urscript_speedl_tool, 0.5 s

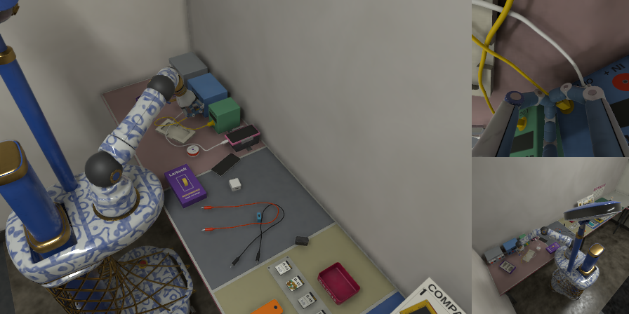R -188 1148 1363, 38 92 8, 54 -30 79, 0, tips 0 0 131, 10 0 130, -9 4 131. Base. Camera 1180, 0 73 69, 100 0 0

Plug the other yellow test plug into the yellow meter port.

speedl(in_tool([0.009, -0.013, -0.007, 0.00, 0.00, 0.00]), a=5)
rq_move(238)
set_thumb([0.000, -0.072, 0.033])
set_index([0.061, 0.034, 0.048])
set_middle([-0.061, 0.036, 0.048])
set_base([0.001, 0.000, -0.004])
